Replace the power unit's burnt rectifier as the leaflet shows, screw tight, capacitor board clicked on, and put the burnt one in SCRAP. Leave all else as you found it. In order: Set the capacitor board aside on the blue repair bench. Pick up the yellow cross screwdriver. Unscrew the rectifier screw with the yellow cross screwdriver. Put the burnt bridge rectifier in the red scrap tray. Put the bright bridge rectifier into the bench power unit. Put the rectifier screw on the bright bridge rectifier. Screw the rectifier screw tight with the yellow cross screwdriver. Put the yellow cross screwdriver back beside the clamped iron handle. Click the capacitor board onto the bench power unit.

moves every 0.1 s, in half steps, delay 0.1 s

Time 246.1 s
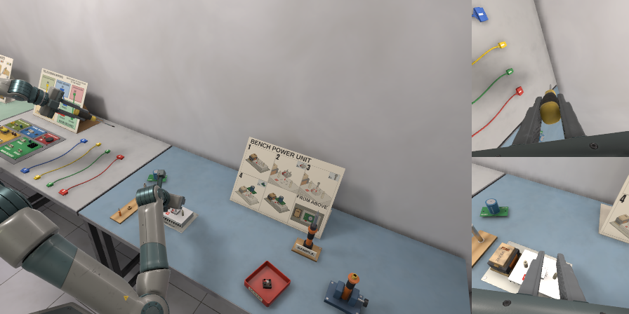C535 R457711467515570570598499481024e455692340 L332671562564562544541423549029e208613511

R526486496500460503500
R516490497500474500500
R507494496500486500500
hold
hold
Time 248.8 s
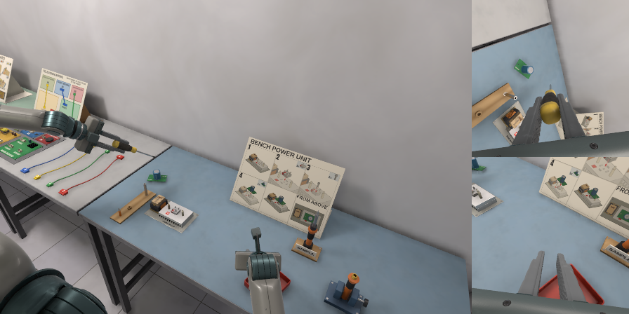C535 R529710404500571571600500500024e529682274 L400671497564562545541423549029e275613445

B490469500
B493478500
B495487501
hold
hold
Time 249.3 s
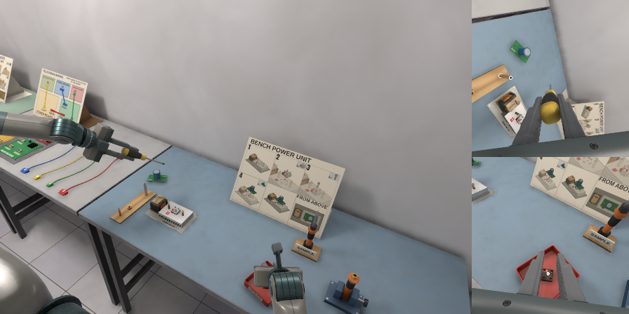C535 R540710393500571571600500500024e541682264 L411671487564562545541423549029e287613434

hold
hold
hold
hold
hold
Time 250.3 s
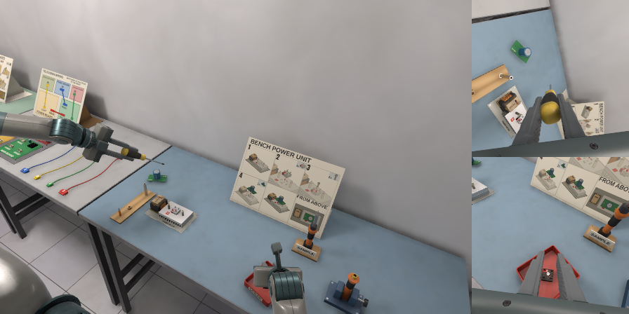C535 R540710394500571571600500500024e541682263 L411671487564562545540423549029e287613434

R500542494
R500550494
R499552496
R502548496
R502542496
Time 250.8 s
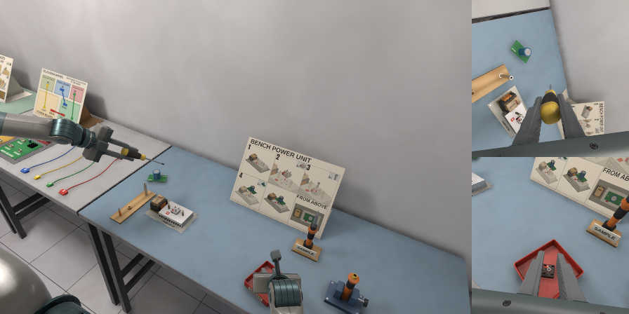C535 R540719393500571571600500500024e537687262 L411671487564562545540423549029e287613434

R500536497
R499528498
R499522498
R499514498
hold
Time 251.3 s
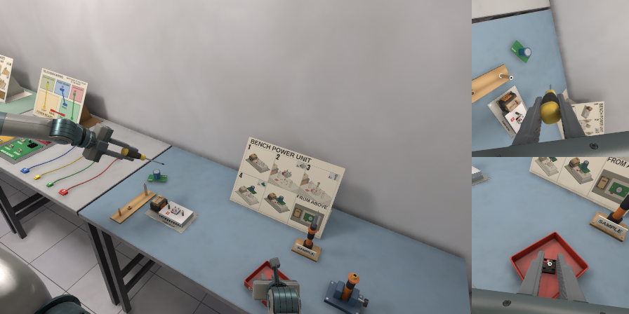C535 R540726393500571571600500500024e535690261 L411671487564562545540423549029e287613434

R497504497
hold
R499500498500500500476
hold
R499498498
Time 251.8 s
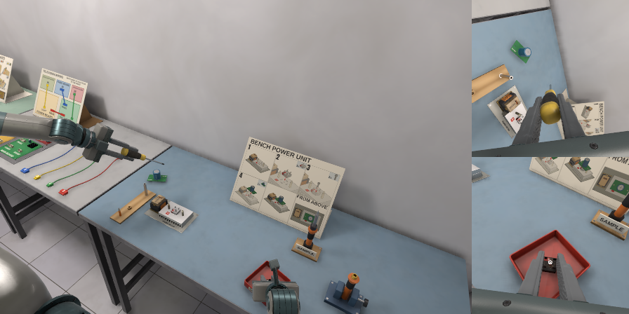C535 R540727393500571571600500500008e535690261 L411671487564562545540423549029e287613434

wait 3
R499496498
R499492498
R499480498
R499466498
R497444500
R494426502
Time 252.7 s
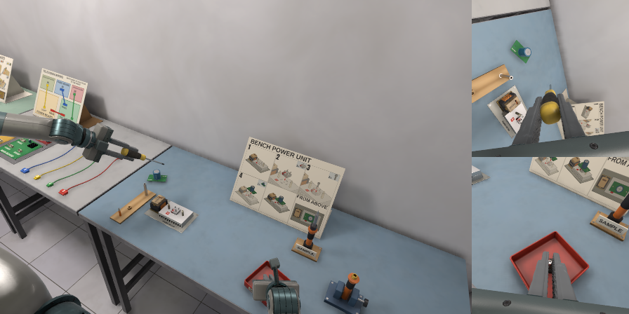C535 R540725393500571571600500500008e536689261 L411671487564562545540423549029e287613434

R480420514500494500500
R461424528500488500500
R435444550500478500500
R411462568501470502500
R393480584501466502500
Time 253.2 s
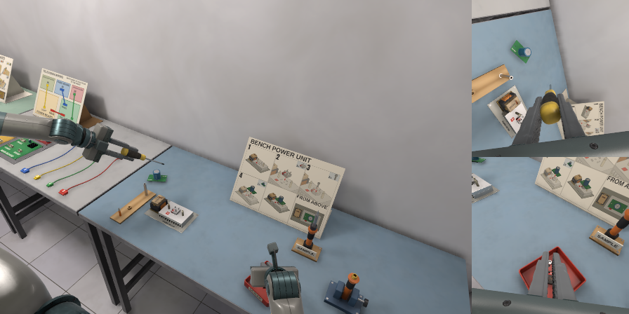C535 R536712397497571570600500505008e540685267 L411671487564562545540423549029e287613434

R382488593501462502500
R376494595500460500500
R376494595500460500500
R376496595502460499500
R375496594502460499500
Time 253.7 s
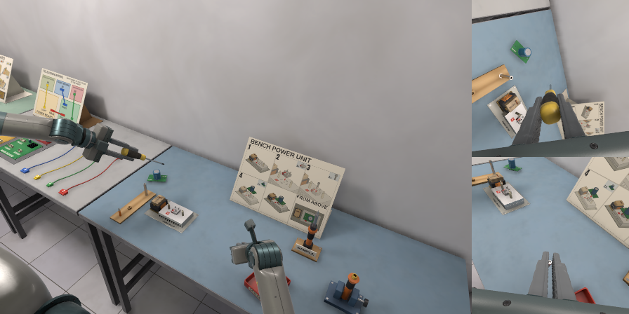C535 R512709416477571567595500532008e539694296 L411671487564562545540423549029e287613434

R375496594502460499500
R375496594500460500500
R376496595501460502500
R378496594501460502500
R377496593501460502500e440504641
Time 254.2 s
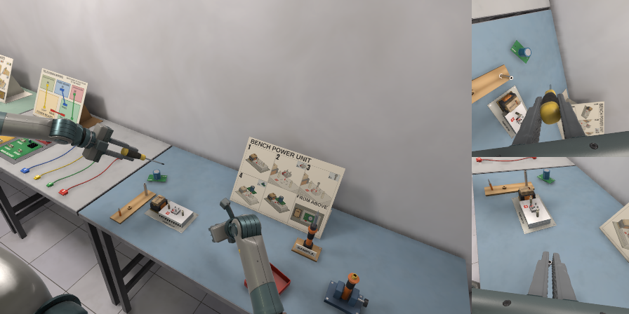C535 R488709435460571558583500556008e531698324 L410671487564562545540423549029e287613434

R378496591500460500500e434498641
R378496591502460499500
R381496592502460499500
R383498587502462499500
R389502582502464499500
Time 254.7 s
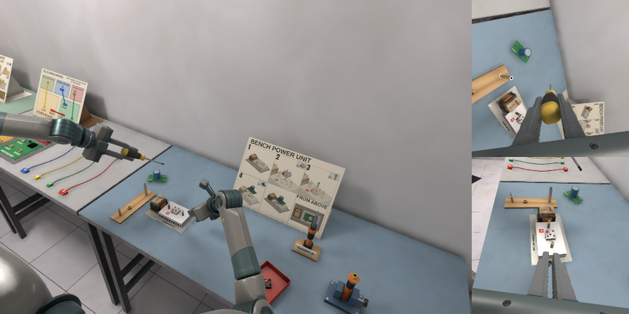C535 R465709454446571545565500576008e518696350 L410671487564562545540423549029e286613434

R404510569502470499500
R426516555502476499500
R452518536501484502500
R473518518
R490512506
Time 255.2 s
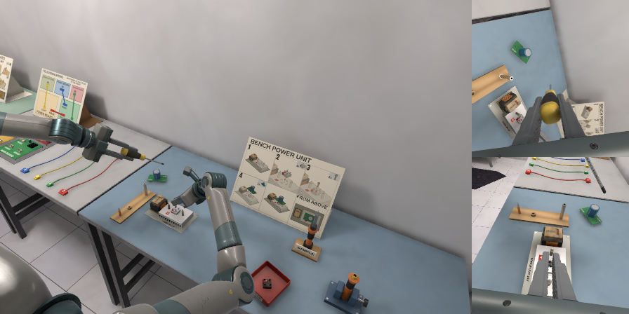C535 R449712466439571535550500586008e509692363 L410671487564562545540423549029e286613434

hold
hold
hold
hold
hold
hold
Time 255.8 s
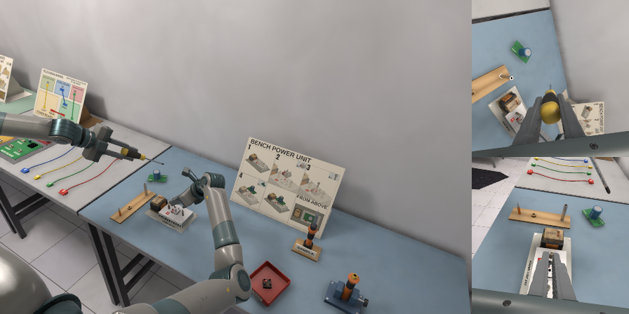C535 R448714467438570535549500587008e507693364 L410671487564562545540423549029e286613434

R503498497
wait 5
R503498497
R503502497
R504504499
R504506499
R506508500
R504510499
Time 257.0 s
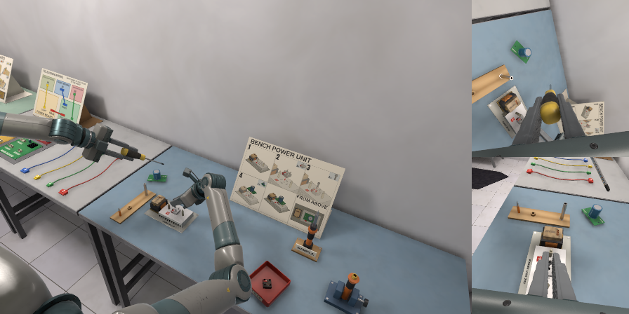C535 R449715467438570535549500587008e507693364 L410671487564562545540423549029e286613434

R504510499
R503512497
R503512497
R502512496
R502512496
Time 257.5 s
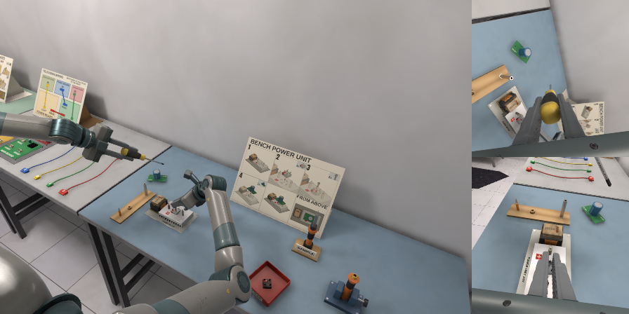C535 R449717467438570535549500587008e507694364 L410671487564562545540423549029e286613434

R502512496
R500512497
R500512497
R500510497
hold
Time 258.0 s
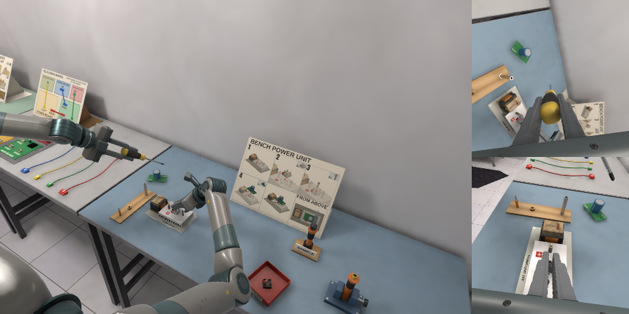C535 R450720467438570535549500587008e507695363 L410671487564562545540423549029e286613434

R500504497
hold
hold
hold
R500498497500500500514
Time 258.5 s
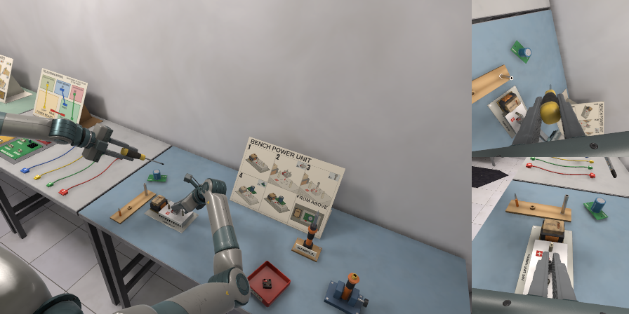C535 R449721467438570535549500587008e507695363 L410671487564562545540423549029e286613434

hold
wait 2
R502496496
R502492496
R502486496e494498505
R502478496 L503498495498500501500
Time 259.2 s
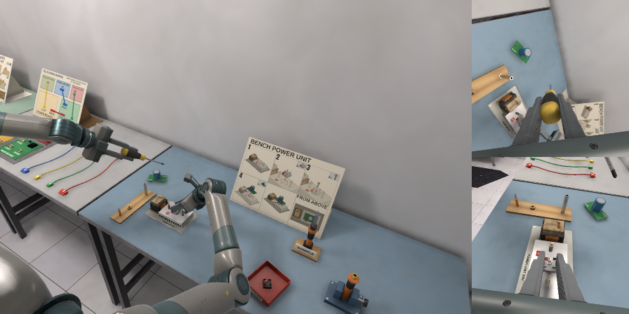C535 R449721467438570535549500587022e507695363 L410671487564562545540423549029e286613434

R502470496500500500526 L508498493496498501500
R509468492503500503500 L521500487488494505500
R516470488504500505500 L537500482478488511500
R525482484506500510500 L557504472467482517500
R533490480508500512500 L574504463457476524500e636430539
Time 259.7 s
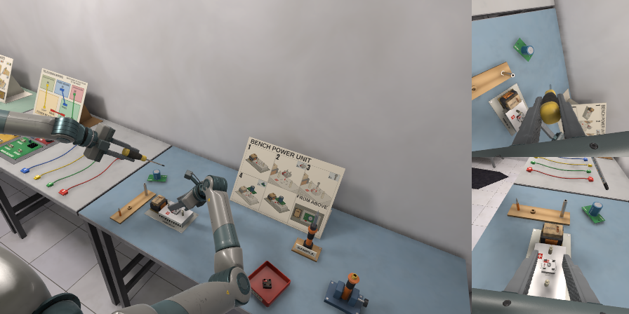C535 R451716466437569535549500587048e508695362 L413672486560568542541428556029e294609437

R534498479507500515500 L584506457452470528500
R534500479508500512500 L589504453449466530500
R526502481506498510500 L589504450449464533500
R518500487 L588502449452462533500
R509500492502500506500 L589502447455460536500
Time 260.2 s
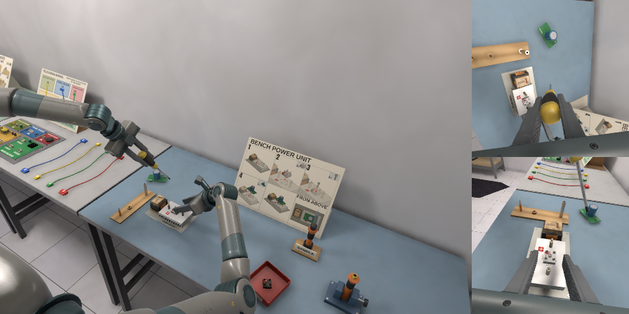C535 R456716463432563538549500587048e511698356 L428673479540587529538455581029e318598442

L589502447457460536500
L585504448462460538500
L579506451465462536500
R500496497 L564514458474468531500
L549518468480476523500
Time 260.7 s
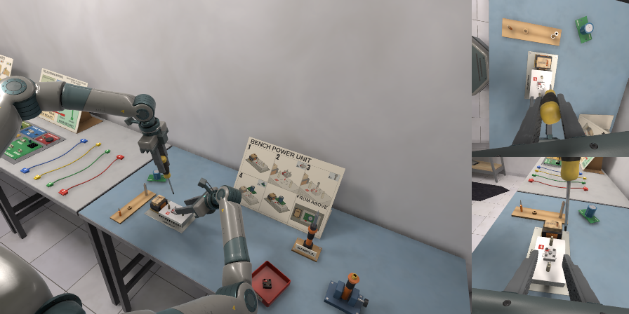C535 R458716462431561539549500587048e512699355 L446675469509599507519492598029e360596441

L530520480489486515500
L514518488
hold
L497506497
hold
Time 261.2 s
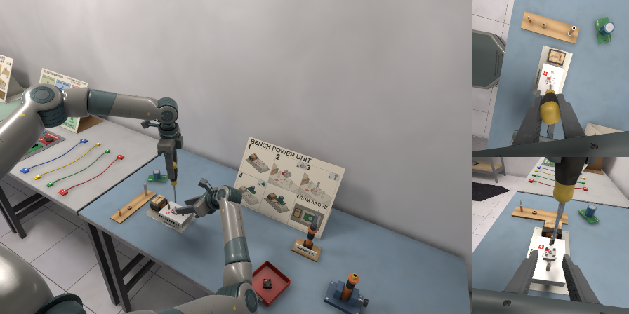C535 R458716462431561539549500587048e512699355 L451678466500600500511500599029e370598440

hold
L499498498
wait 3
R496498498 L496498498
R494498500 L494498500
hold
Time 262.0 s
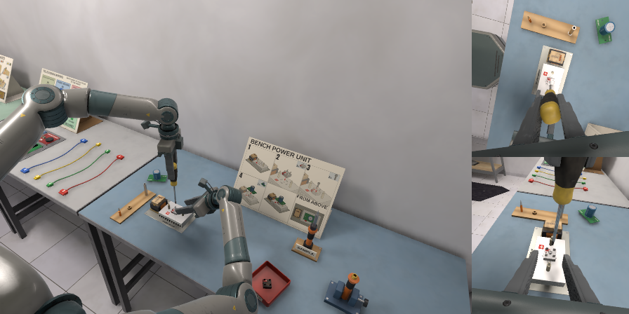C535 R458716462431561539549500587048e512699355 L451679466500600500511500599029e370599440

hold
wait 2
L499500498
L499502498
L499510498
L497516497498500501500
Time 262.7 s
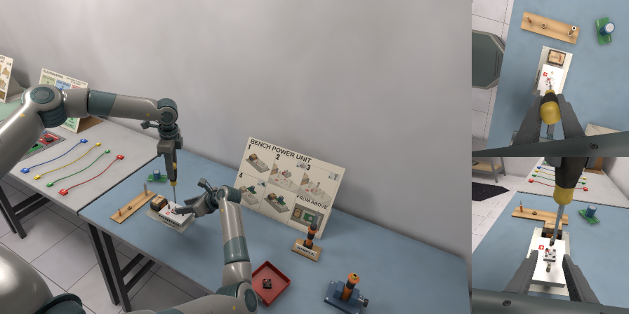C535 R457716463431561539549500587048e512699355 L451679466500600500511500599029e370599440

L499520496
L499520496
L500516497
L499510498
L499506498
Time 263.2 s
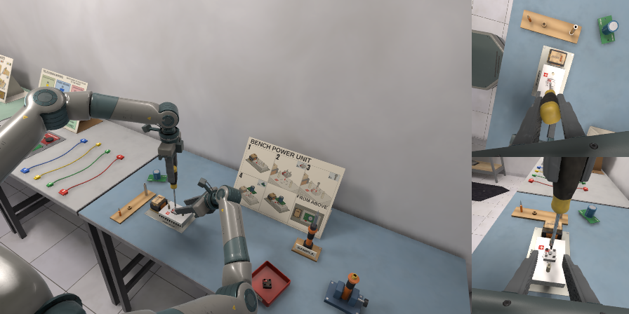C535 R457716463431561539549500587048e512699355 L451683466499600500511500599029e370601441

hold
L497500497
hold
hold
hold
hold
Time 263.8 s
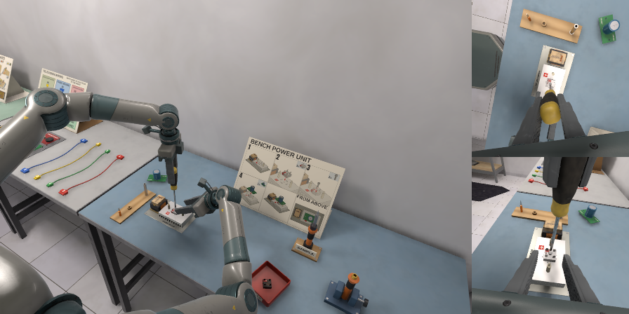C535 R457716462431561539549500587048e512699355 L451684466499600500511500599029e370601441

L499500498
L497504497
L497508497
L497510497
L497510497
L497508497
L497506497
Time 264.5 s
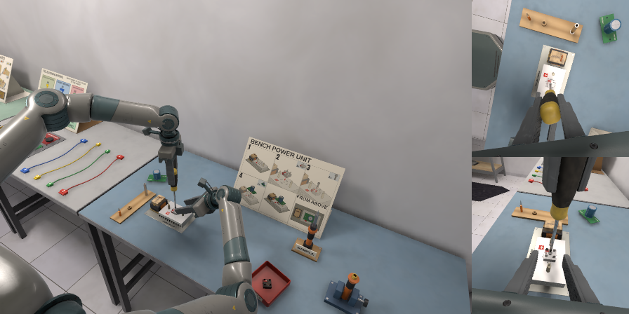C535 R457716463431561539549500587048e512699355 L451686466499600500511500599029e370602441

hold
hold
L499504498500508500500
L499506498498524501500
L499506498498566501500
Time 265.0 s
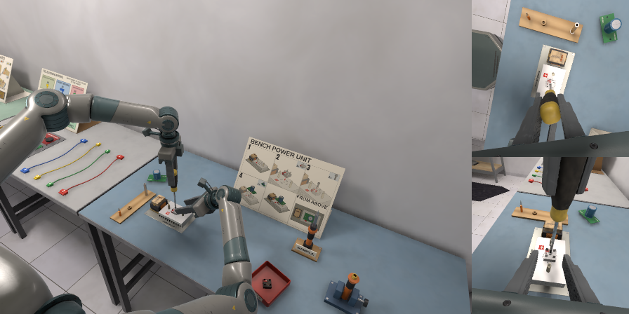C535 R457716462431561539549500587048e511699355 L451686466500600500513500599029e370603442

L497506497500606500500
L496506498500638500500
L496506498499654498500e498528510
L496506498498660501500
L496506498498662501500
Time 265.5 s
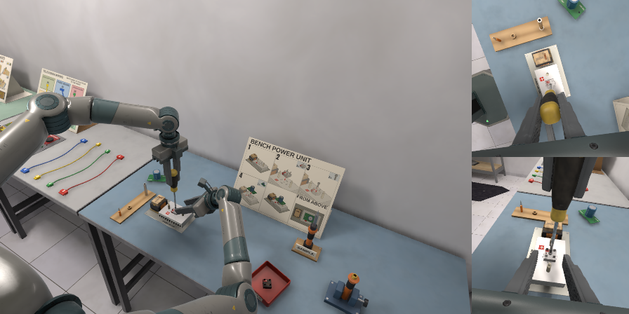C535 R457716462431561539549500587048e511699355 L451686466500600500577500564029e369606443

L496506498498662501500
L496506498498662501500
L496506498500664500500
L496506498500664500500
L496506498500664500500
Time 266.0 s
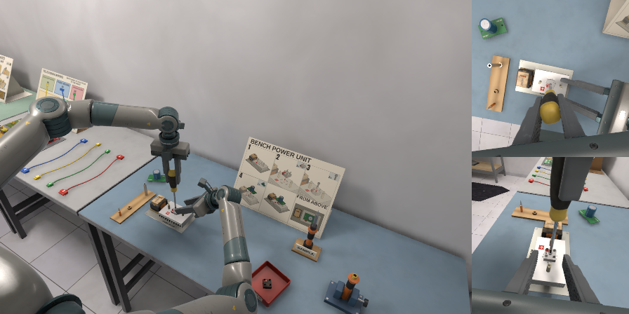C535 R457716462431561539549500587048e511699355 L451686466500600501593500463029e368611445

L496506498498662501500
L496506498498662501500
L494506500498662501500
L494508500500662500500e501522504
L494508500500662500500
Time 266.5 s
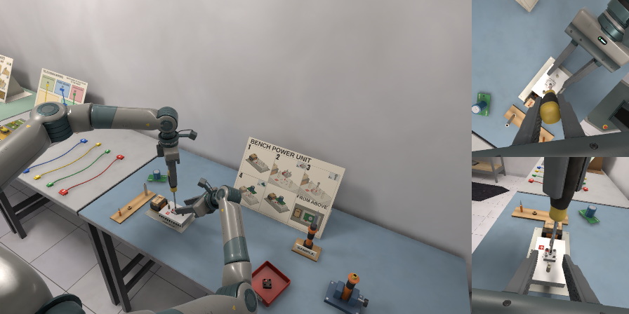C535 R457716462431561539549500587048e511699355 L451686466501600500511500401029e367615446

L497508500501660502500
L497508500501658502500
L497508500501656502500
L497508500501656502500
L497508500500656500500
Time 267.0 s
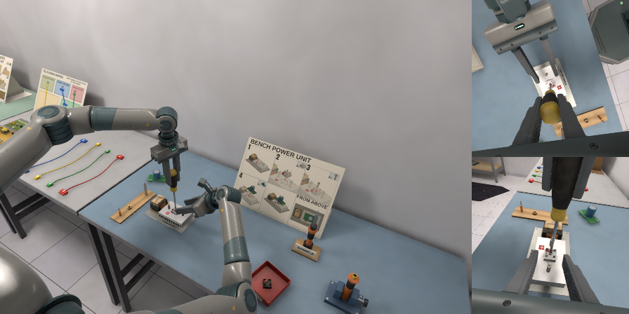C535 R457716462431561539549500587048e511699355 L451686466501600500419501442029e367618446

L497508500500656500500
L497508500500656500500
L497508500500654500500
L499506498500656500500
L499504498500658500500e510512499
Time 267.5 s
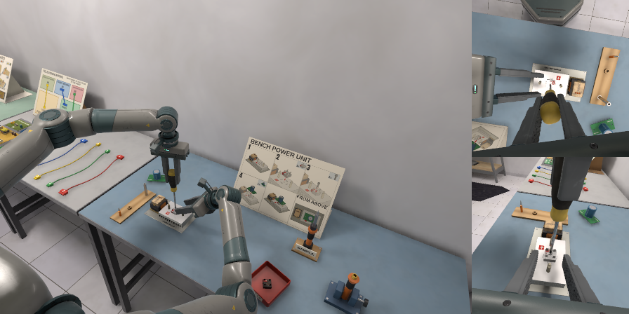C535 R457716462431561539549500587048e511699355 L451686466501600499405501531029e367621447

L499500498500632500500
L497494497500586500500
L497488497500534500500
L497484497500492500500
L497484497500446500500
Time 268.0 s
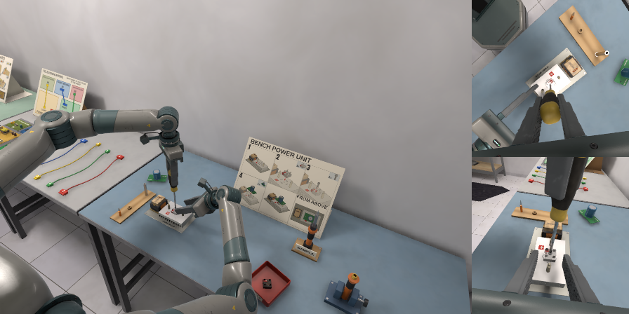C535 R457716463431561539549500587048e512699355 L451686466500600499452501588029e368621447

L497488500500402500500
L497494500500370500500
L497496500500352500500
L499498498500344500500
L497496497500340500500e503486497
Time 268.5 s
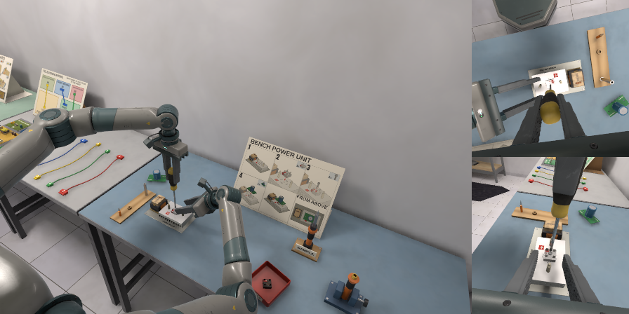C535 R457716463431561539549500587048e512699355 L451684466500600499407500536029e367619446

L497498497500340500500
L497498497500340500500
L497498500500340500500
L497498500502338499500
L499496498502338499500
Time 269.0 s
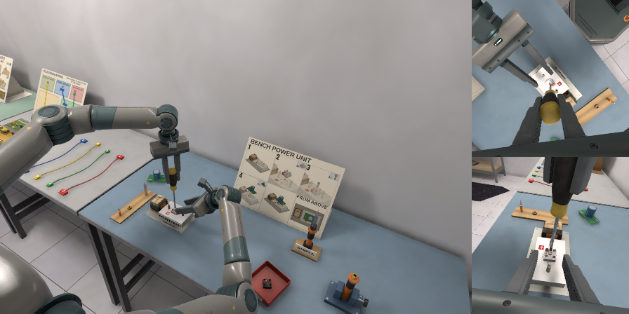C535 R457716462431561539549500587048e511699355 L451684466500600499424500435029e367616446

L497496497502338499500e507484496
L497498497500338500500
L497498497500340500500
L497498497500340500500
L497496497500340500500e512480492
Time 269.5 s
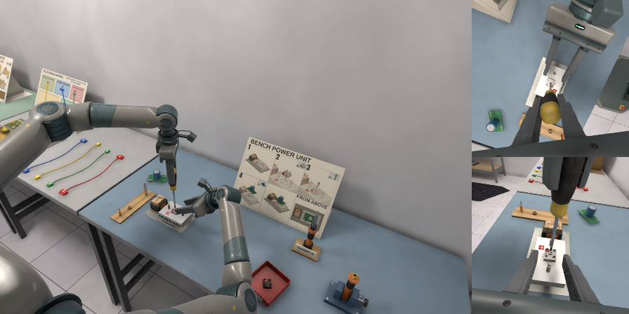C535 R457716462431561539549500587048e511699355 L451684466500600500511500401029e367613445

L497498497500338500500
L500496497500338500500
L500496497500338500500
L500498497500338500500
L499498498500340500500
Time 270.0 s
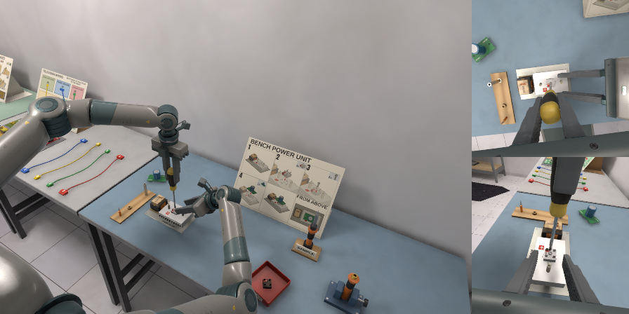C535 R457716462431561539549500587048e512699355 L451684466500600500596500473029e368608444

L497498497501340502500
L497496497501368502500
L497496497500414500500
hold
hold
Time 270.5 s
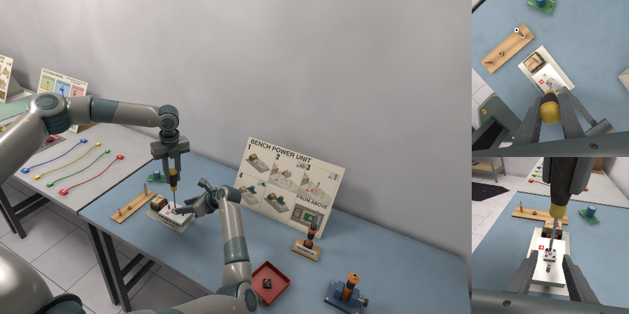C535 R457716463431561539549500587048e512699355 L451684466499600500584501554029e369605443

hold
hold
L499500498
L499502498
L500508500
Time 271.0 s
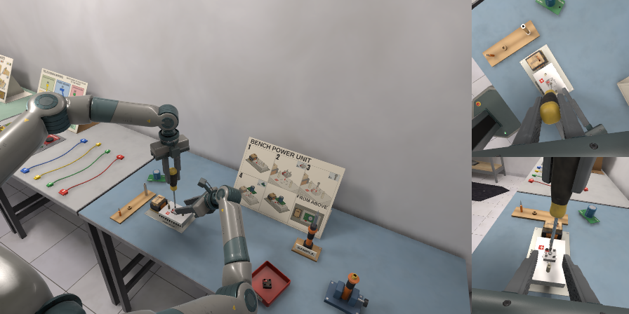C535 R457716462431561539549500587048e512699355 L451684466500600500580501560029e369605443

L500514500
L499518498
L499514498501508502500e510510499
L497510497500526500500e508508501
L497508497500566500500
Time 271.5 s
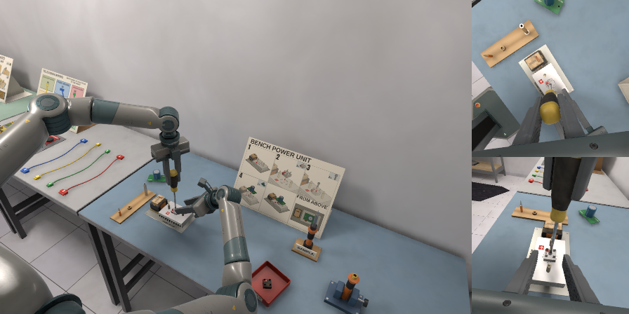C535 R457716462431561539549500587048e512699355 L451686466499600500582500557029e370606443

L497508497500608500500
L497508497500640500500
L497508497500654500500
L497508497500660500500
L497508497500664500500
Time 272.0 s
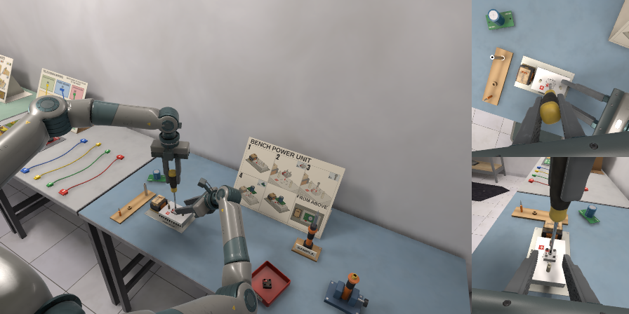C535 R457716462431561539549500587048e511699355 L451686466500600501597500476029e369609444

L497508497500664500500
L496508495500664500500
L496508495500662500500
L495508497498660501500e500528506
L496508498498658501500e501526504
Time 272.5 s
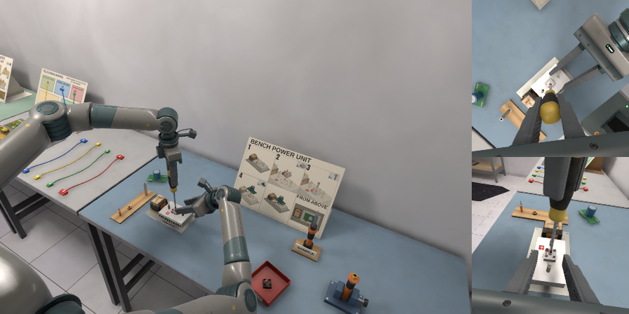C535 R457716462431561539549500587048e511699355 L451686466501600502535501406029e367613445

L496508498498658501500e503522503
L496508498498658501500
L496508498498658501500
L494508500498656501500
L494510500498656501500
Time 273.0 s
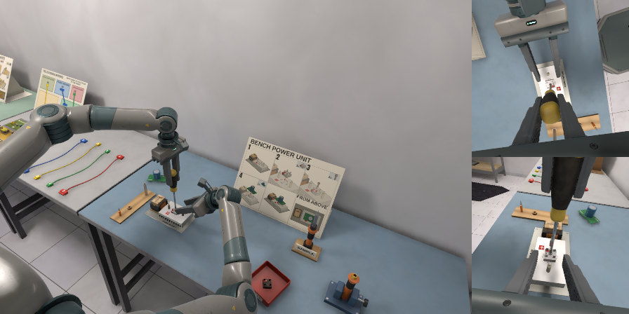C535 R457716462431561539549500587048e512699355 L451686466501600500429501430029e367617446

L494510500498656501500
L494510500498656501500
L494510500498656501500
L496510498500656503500
L496508498501658502500e511518501
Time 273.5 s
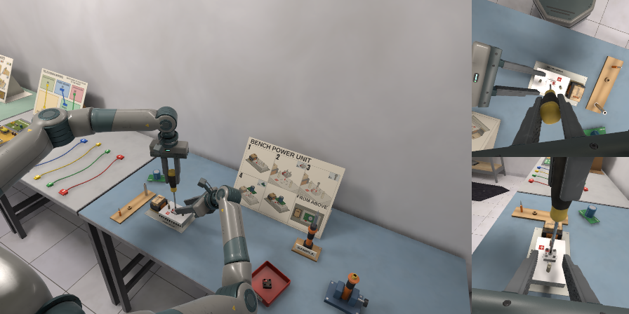C535 R457716462431561539549500587048e512699355 L451686466501600499403501525029e367620447

L497506500501658502500e513514500
L497504500500640503500
L497498500500596503500
L496492498501548502500
L496488498500502500500
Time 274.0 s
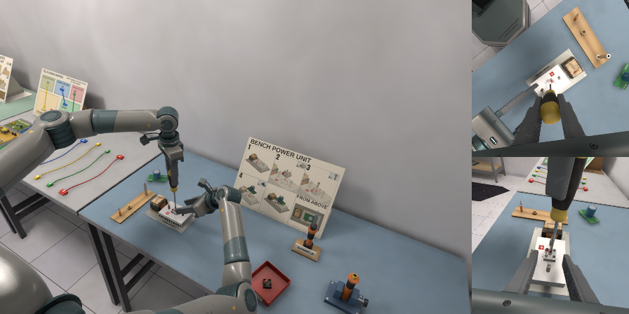C535 R457716463431561539549500587048e511699355 L451686466500600499451501587029e368621447

L496484498500462500500
L495486497500418500500
L496492495500384500500
L497496497500362500500e503488497
L497496497500354500500
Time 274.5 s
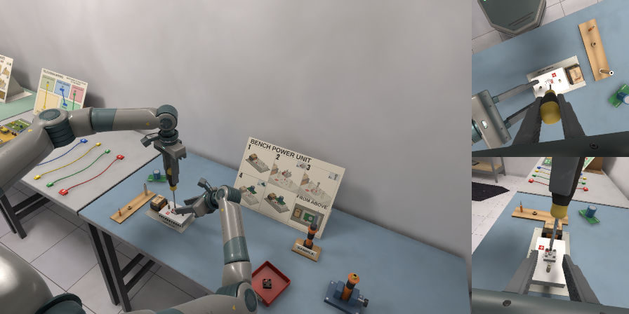C535 R457716462431561539549500587048e512699355 L450685466500600499415500552029e367620447

L499496496500350500500
L499498496500348500500
L499498496500346500500
L500498497500346500500
L500498497500344500500
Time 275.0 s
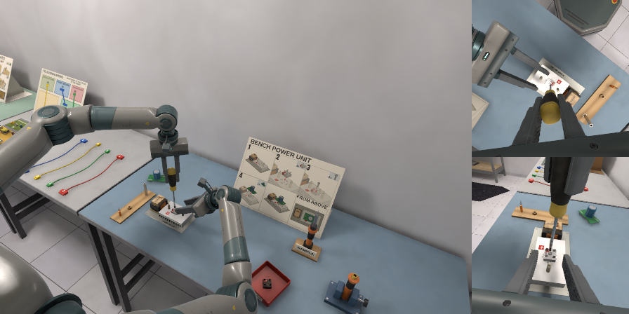C535 R457716462431561539549500587048e512699355 L450685466500600500411500455029e367617446

L500496497502342499500e506482495
L500496497502340499500
L500498497502340499500
L500498497499340498500
L499498498499340498500
